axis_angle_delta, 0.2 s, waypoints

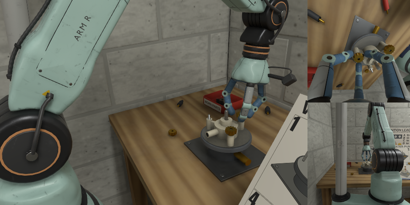R 439 128 107, -19 -4 -98, -98 -4 19, 33, tips 0 -24 147, 21 12 147, -21 12 147. Base. Camera 119 -375 421, 16 89 -42, 97 -21 -9

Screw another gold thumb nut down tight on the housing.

position: 0.0 0.0 0.0; rotation: 0.24 0.04 0.97 0.5; gripper: 3.3; thumb: 0.0 0.1 -0.1; index: 0.0 0.0 0.0; middle: 0.0 0.0 0.0
base: 0.0 0.0 0.0
